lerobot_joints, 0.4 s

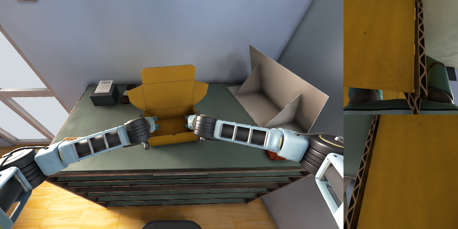R joints 63 38 -87 107 -159 72 166, 561 -112 843, 70 -1 -71, -4 100 -6, 13, tips 19 -16 127, 19 13 127, -19 9 128, -19 -11 130. L joints 50 38 -73 115 -164 82 172, 529 113 858, 69 4 -72, -14 99 -8, 45, tips 19 28 131, 19 -33 131, -19 -18 131, -19 19 131. Torso joints 666. Base. Head 0 48. Camera 131 0 1364, 67 0 -74, 0 -100 0
{"right_j1.pos": 62.5, "right_j2.pos": 38.0, "right_j3.pos": -86.8, "right_j4.pos": 107.1, "right_j5.pos": -159.1, "right_j6.pos": 71.9, "right_j7.pos": 166.5, "right_grip.pos": 11, "right_thumb_x.pos": 18.8, "right_thumb_y.pos": -15.8, "right_thumb_z.pos": 127.4, "right_index_x.pos": 18.6, "right_index_y.pos": 13.2, "right_index_z.pos": 126.7, "right_middle_x.pos": -18.6, "right_middle_y.pos": 9.3, "right_middle_z.pos": 128.2, "right_ring_x.pos": -18.6, "right_ring_y.pos": -11.1, "right_ring_z.pos": 129.8, "left_j1.pos": 49.7, "left_j2.pos": 38.0, "left_j3.pos": -72.7, "left_j4.pos": 115.0, "left_j5.pos": -164.1, "left_j6.pos": 82.5, "left_j7.pos": 172.0, "left_grip.pos": 40, "left_thumb_x.pos": 18.5, "left_thumb_y.pos": 27.5, "left_thumb_z.pos": 131.1, "left_index_x.pos": 18.6, "left_index_y.pos": -33.3, "left_index_z.pos": 131.1, "left_middle_x.pos": -18.6, "left_middle_y.pos": -18.1, "left_middle_z.pos": 131.1, "left_ring_x.pos": -18.6, "left_ring_y.pos": 19.4, "left_ring_z.pos": 131.0, "t1.pos": 665.5, "forward.pos": 0.0, "left.pos": 0.0, "turn_left.pos": 0.0, "pan.pos": 0.0, "tilt.pos": 47.9}

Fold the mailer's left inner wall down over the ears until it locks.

{"right_j1.pos": 62.3, "right_j2.pos": 38.1, "right_j3.pos": -86.9, "right_j4.pos": 106.8, "right_j5.pos": -159.5, "right_j6.pos": 71.3, "right_j7.pos": 166.6, "right_grip.pos": 11, "right_thumb_x.pos": 18.8, "right_thumb_y.pos": -15.9, "right_thumb_z.pos": 127.9, "right_index_x.pos": 18.6, "right_index_y.pos": 13.3, "right_index_z.pos": 127.1, "right_middle_x.pos": -18.6, "right_middle_y.pos": -2.2, "right_middle_z.pos": 123.0, "right_ring_x.pos": -18.6, "right_ring_y.pos": 4.5, "right_ring_z.pos": 122.7, "left_j1.pos": 52.0, "left_j2.pos": 37.5, "left_j3.pos": -76.7, "left_j4.pos": 112.8, "left_j5.pos": -164.2, "left_j6.pos": 83.1, "left_j7.pos": 172.0, "left_grip.pos": 16, "left_thumb_x.pos": 18.5, "left_thumb_y.pos": 17.0, "left_thumb_z.pos": 128.1, "left_index_x.pos": 18.6, "left_index_y.pos": -16.5, "left_index_z.pos": 127.6, "left_middle_x.pos": -18.6, "left_middle_y.pos": -3.5, "left_middle_z.pos": 125.2, "left_ring_x.pos": -18.6, "left_ring_y.pos": 2.7, "left_ring_z.pos": 125.2, "t1.pos": 664.9, "forward.pos": 0.1, "left.pos": -0.2, "turn_left.pos": 0.0, "pan.pos": -0.1, "tilt.pos": 47.9}
